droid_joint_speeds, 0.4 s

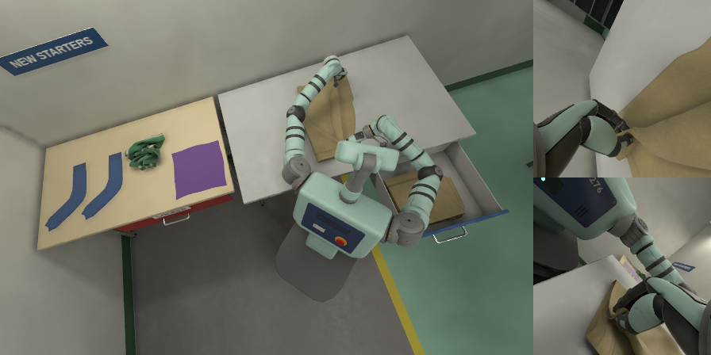R joints 92 25 -53 88 147 -88 -34, 419 121 833, -26 26 -93, -66 65 37, 0, tips 7 38 101, 17 47 104, 3 52 107. L joints 89 55 -36 54 86 -85 2, 774 357 832, 6 32 -95, -88 47 10, 1, tips 13 -36 102, 17 -50 105, 3 -50 104. Torso joints 79. Base. Camera -200 -12 1986, 24 31 -92, 54 -83 -14

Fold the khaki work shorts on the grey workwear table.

[0.06, 0.03, -0.02, 0.00, 0.00, -0.04, 0.05, 0.68, 0.005, -0.033, 0.005, 0.000, 0.024, 0.002, 0.001, 0.018, 0.001, -0.06, 0.02, 0.04, 0.08, -0.03, 0.13, -0.03, 0.67, -0.001, 0.027, 0.005, 0.002, -0.020, 0.004, 0.000, -0.017, 0.003, 0.000, 0.000, 0.000, 0.000]
